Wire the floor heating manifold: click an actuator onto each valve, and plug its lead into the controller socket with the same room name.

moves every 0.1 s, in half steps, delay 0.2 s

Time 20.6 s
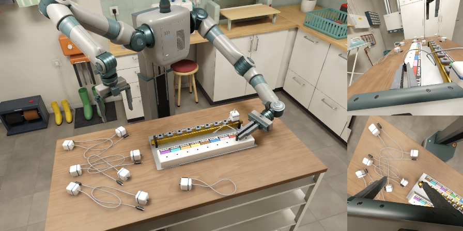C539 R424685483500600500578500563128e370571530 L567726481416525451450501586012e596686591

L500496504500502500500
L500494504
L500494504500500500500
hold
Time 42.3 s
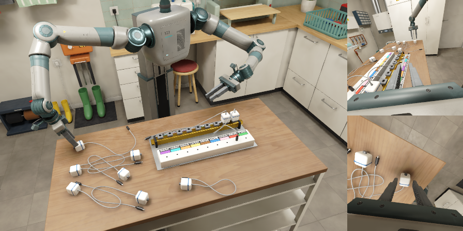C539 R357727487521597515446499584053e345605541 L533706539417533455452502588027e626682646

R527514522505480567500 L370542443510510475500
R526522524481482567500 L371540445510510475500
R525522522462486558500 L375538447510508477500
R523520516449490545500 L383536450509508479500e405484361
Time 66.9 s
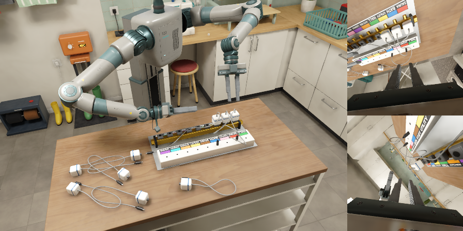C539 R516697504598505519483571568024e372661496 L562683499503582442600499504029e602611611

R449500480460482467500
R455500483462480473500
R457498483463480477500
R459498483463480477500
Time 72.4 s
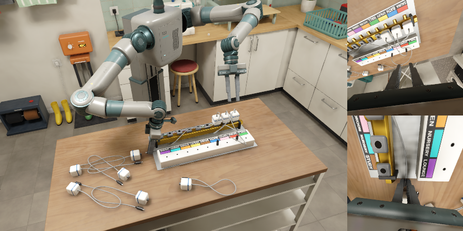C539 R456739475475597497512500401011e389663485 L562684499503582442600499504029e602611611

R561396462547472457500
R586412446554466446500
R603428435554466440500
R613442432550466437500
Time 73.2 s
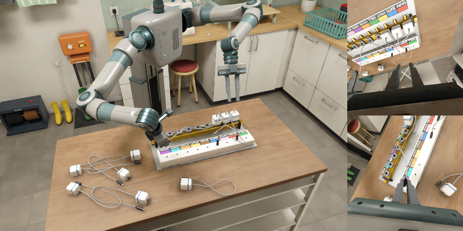C539 R481710458520586547553531421011e401664479 L562684499503582442600499505029e602611611

R610514530535480426500
R602534557533484428500
R588546568528490436500
R562554558519494451500
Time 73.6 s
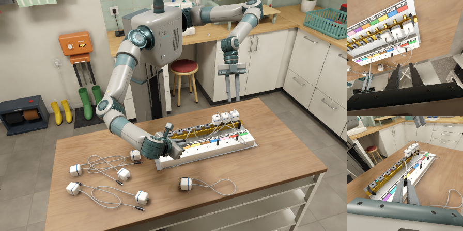C539 R502708456545556570576518437011e420674477 L562683499503582442600499505029e602611611

R537556539512498471500
R517550521505500486500
R507542511
R502524504
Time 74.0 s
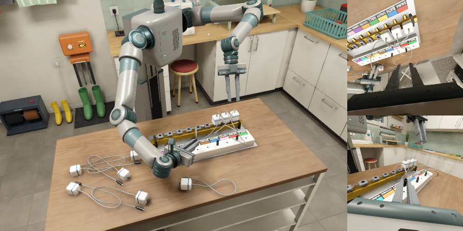C539 R515717466555528579582501443011e430688483 L562683499503582442600499504029e602611611

R500510504
hold
hold
hold
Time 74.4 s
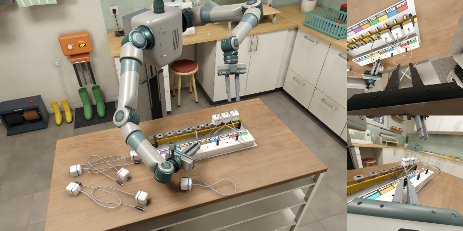C539 R516723466555526579582499443011e433691484 L562683499503582442600499504029e602611611

hold
hold
R498494502
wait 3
R504500506494498504500
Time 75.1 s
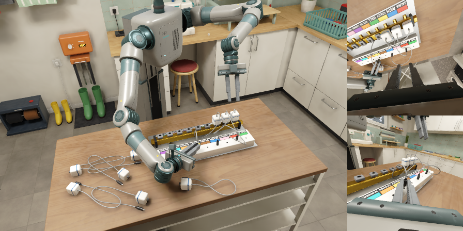C539 R516723466555527579582499443011e432690484 L562683499503582442600499504029e602611611

R505502508487500507500
R505502508
R501502508
R500506504
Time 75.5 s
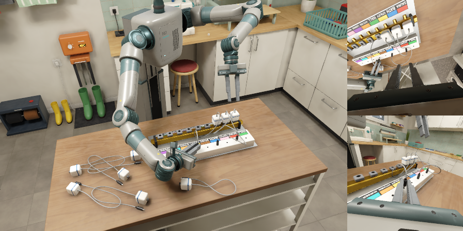C539 R516723467554532578582499443011e432690484 L562683499503582442600499504029e602611611

R498510504
R498516504498500502500
R498522506
R498528506496498506500
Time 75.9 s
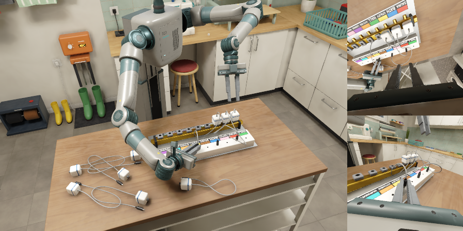C539 R517725467554533577582499443011e431690484 L562683499503582442600499504029e602611611

R497532508493498508500
R497532508
hold
R498516506498500504500
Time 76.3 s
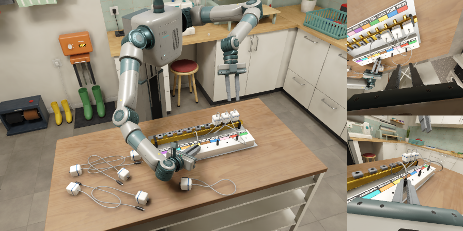C539 R516727467554534577582499443011e432690484 L562683499503582442600499504029e602611611

R500506504500500504500
R500500504500500502500
R500496504
R500494504498500500500
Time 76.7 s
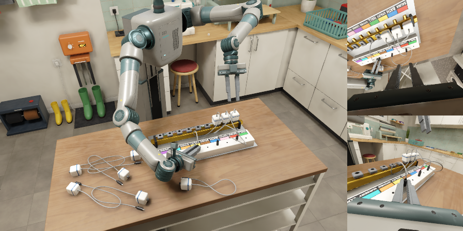C539 R516727467554533577582499443011e432690484 L562684499503582442600499504029e601611610

hold
hold
hold
R500494504500500498514
hold
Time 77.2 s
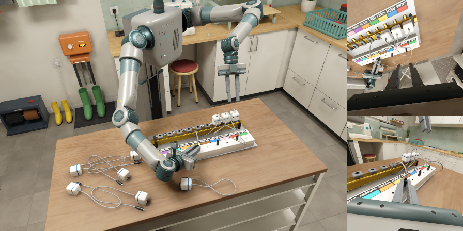C539 R516727467554534577582499443011e431690484 L562683499503582442600499504029e602611611

hold
hold
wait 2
R496496498
R489492487
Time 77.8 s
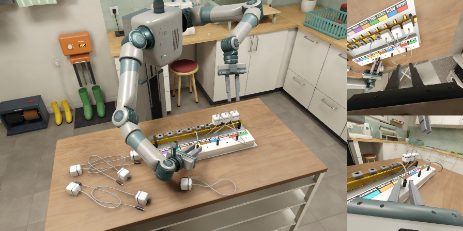C539 R517726467554533577582499443025e431690484 L562683499503582442600499504029e602611611

R476484468500500504500
R462476443497500512500
R459476427492504530500
R465484425486508553500
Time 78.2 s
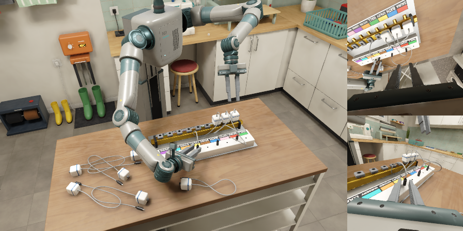C539 R515725464554533577582499443025e432689483 L562683499503582442600499504029e602611611

R476494434481512571500
R488502443477516579500
R493506449473520578531
R495506452471522578500
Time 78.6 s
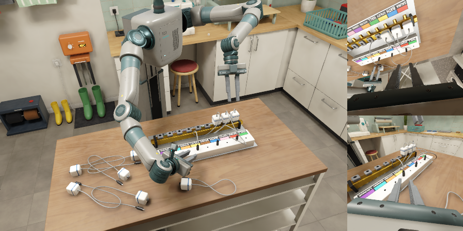C539 R508723451545552573577518439025e438677477 L562683499503582442600499505029e602611611

R495506454467526576500
R497506454465528574500
R497508454461530569500
R497508454459532567500
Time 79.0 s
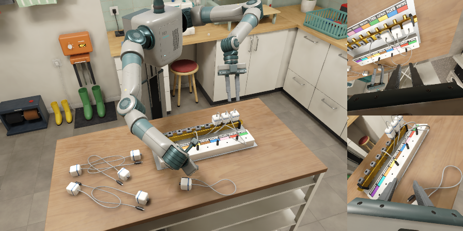C539 R507724441521580557553540425056e444667473 L562683499503582442600499504029e602611611

R495508454455534565500
R495506454452534563500
R495506456450532557500
R497504460452530551500
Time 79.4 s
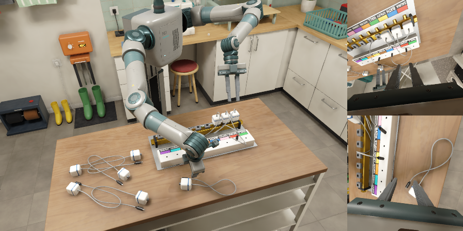C539 R507726432491594534519535408056e455661472 L562683499503582442600499504029e602611611

R498504468459524539500
R498502478470516528500
R497500488481508517500
hold
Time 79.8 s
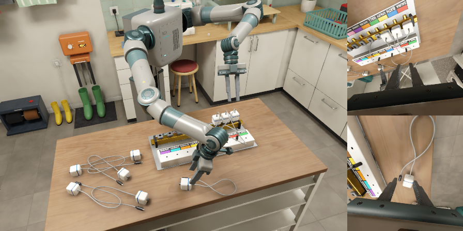C539 R507728424465593511493509401056e467658474 L562683499503582442600499504029e602611611

hold
hold
hold
hold
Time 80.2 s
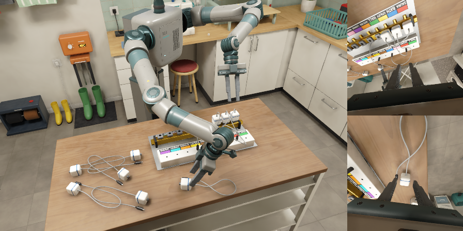C539 R506728422458591505489500401056e471658475 L562683499503582442600499504029e601611611

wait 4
R493508508
R487522507500502500500
R479536507
R476544506
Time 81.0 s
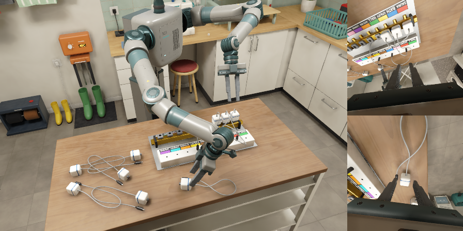C539 R506729422458591505489500401056e470659475 L562683499503582442600499504029e601611611

R476542506
R479534507498502502500
R488518505
R494508506500500500500
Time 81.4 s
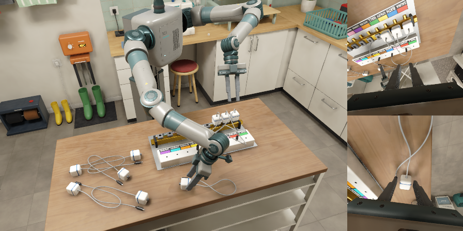C539 R502737422458591505488500401056e467663475 L562683499503582442600499504029e601611611

hold
R500496504
hold
R500496504500500500460
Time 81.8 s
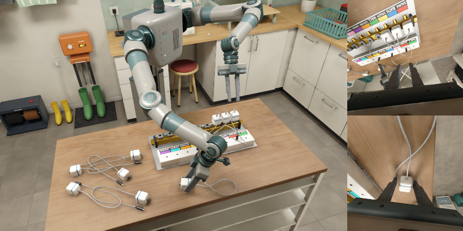C539 R501740423458590505488500401056e466664476 L562683499503582442600499504029e602611611

R500496504500500500460
R500496504498500500460
R498496504498500500490
R498496504500500500490
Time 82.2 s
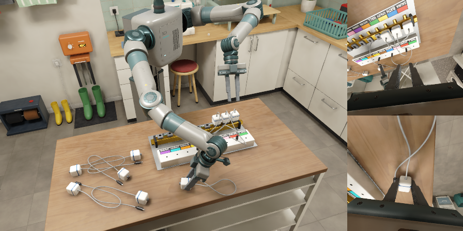C539 R501739423458590506488500401039e467664476 L562683499503582442600499504029e601611611

R498496504500500500490
hold
hold
hold
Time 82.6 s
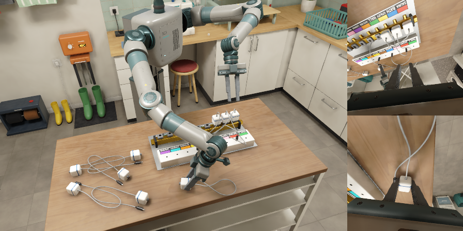C539 R501739422458591505488500401039e466664476 L562683499503582442600499504029e602611611

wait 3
R500482504e512502503
R500464506
R501434510502500494500
R503404516503498486500
R506378526506496470500e418442468
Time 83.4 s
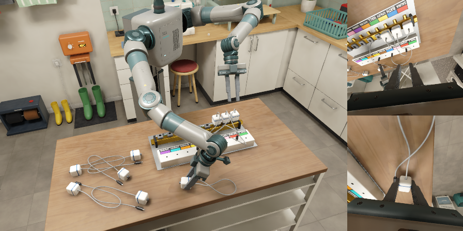C539 R501737423458591505488500401039e465664475 L562684499503582442600499504029e601611611

R511368543511492457500e392438470
R516370563514490445500
R524382582516490439500
R533406603514490437500
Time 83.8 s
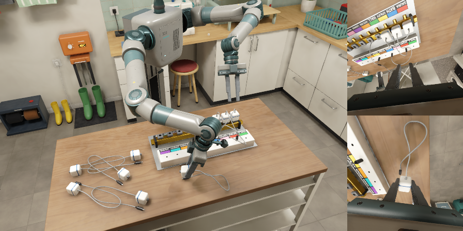C539 R502718426472596506491504400039e450656470 L562683499503582442600499504029e601611611

R540432621512488437500
R545458635510488437500
R548476642510488439500
R548488644510490441500
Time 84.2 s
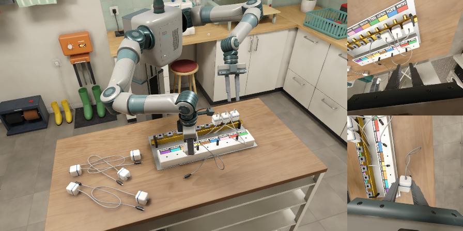C539 R508701442509599512502512401039e426653470 L562683499503582442600499504029e602611611

R548494646508490442500
R548496646508490442500
R548498644506492440500
R550502642504492440500
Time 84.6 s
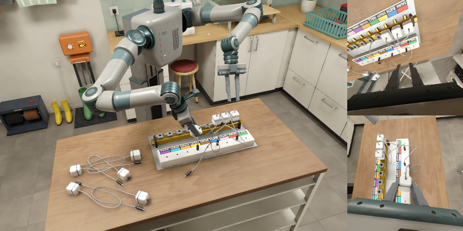C539 R516698467543589517513513402039e406655475 L562683499503582442600499504029e602611611

R549510640502492438500e444502526
R543530629502494438500
R536552611502494442500
R529570578501496456500
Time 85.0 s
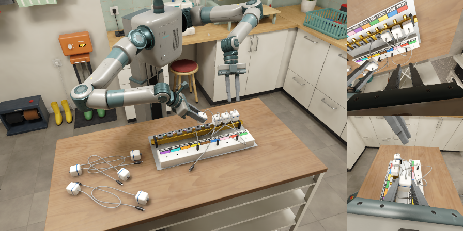C539 R525699492570568522522508403039e393654480 L562683499503582442600499504029e602611611

R525578546500498472500
R523566522
R519546513
R514522507
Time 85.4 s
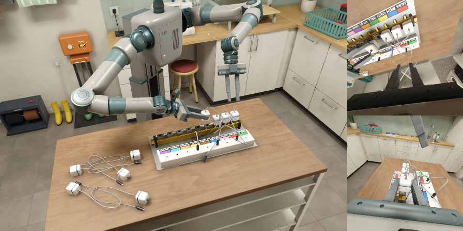C539 R531710507586545524526501404039e390663484 L562683499503582442600499504029e602611611

R506508506500500500500
hold
hold
hold
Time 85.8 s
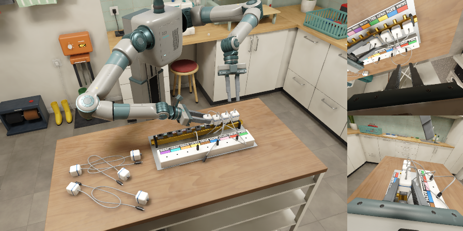C539 R534717508587543524526501404039e392669485 L562683499503582442600499504029e602611611

hold
hold
R500498502
hold
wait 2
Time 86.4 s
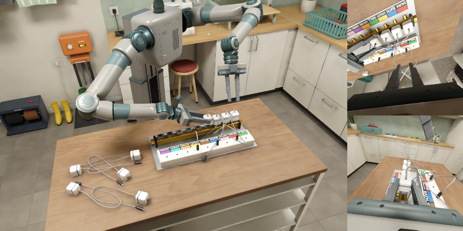C539 R534717508587543524526501404039e393669485 L562683499503582442600499504029e602611611

R500500504500500498500
R500502506
R498506506500500498500
R500510506
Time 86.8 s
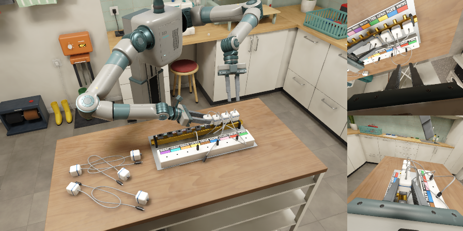C539 R534717508587542524527501404039e393669485 L562683499503582442600499504029e602611611

R500514504
R500518504500500502500
R500524506500500504500
R499530508499500508500
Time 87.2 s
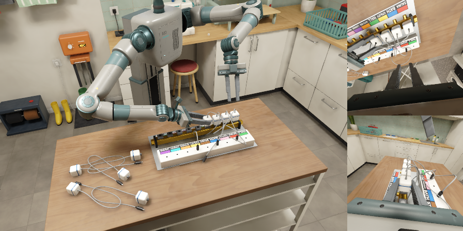C539 R534719508588541524526500404039e392670485 L562683499503582442600499504029e602611611

R499534508
R499536510499498510500
R497538510
R497536510
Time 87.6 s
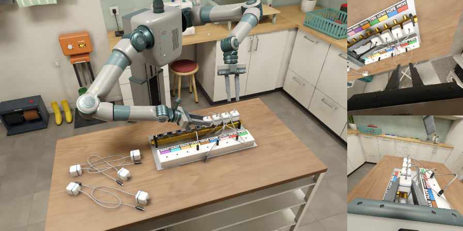C539 R534720508588542524526500403039e393671486 L561683499503582442600499504029e602611610

R497524508499498508500
R500510506500498504500
R500502506500498502500
R500494504500500500500
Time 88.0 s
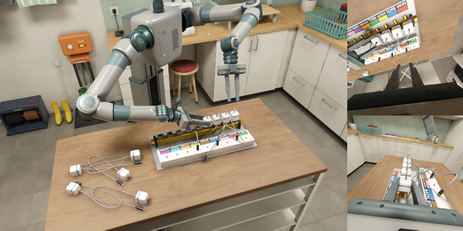C539 R534720508588542524526500403039e393671486 L562684499503582442600499504029e602612610

hold
hold
hold
hold
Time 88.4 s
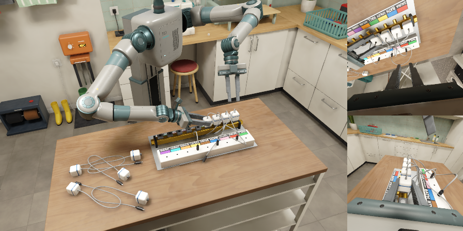C539 R534720508588542524526500404039e392671486 L562684499503582442600499505029e602611611

R500492504
R500492504500500500514
hold
R500492504500500498500
hold
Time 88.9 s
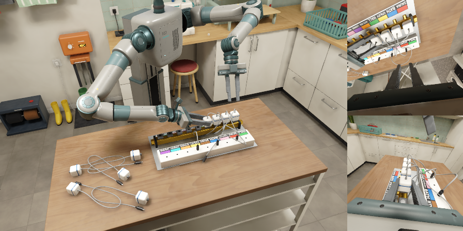C539 R534720508587542524526500404039e392671486 L562683499503582442600499504029e602611611

R498500504 L500498504
R488494501 L503498518
R474488496 L508494537
R455476491 L514490561
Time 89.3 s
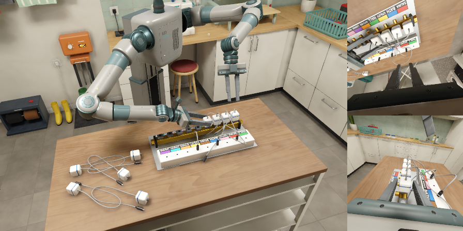C539 R534719508588541524526500404053e392671486 L562683499503582442600499504029e602611611

R439468488 L518488581
R435460485504502506500 L521488596
R447448482511504517500 L523488602
R459438481518508529500 L523486604
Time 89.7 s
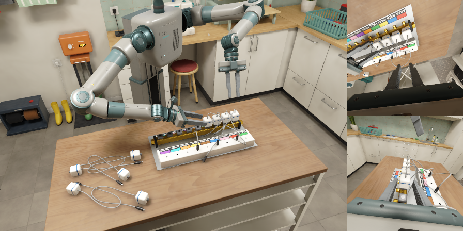C539 R526716506588542524526500404053e387661485 L564682508503582442600499505029e606610618

R474436474523514540500 L525488608
R490444469529520550500 L525488610e527488598
R505452458530524556475 L525488606e523488600
R516464447532530562500 L520488586
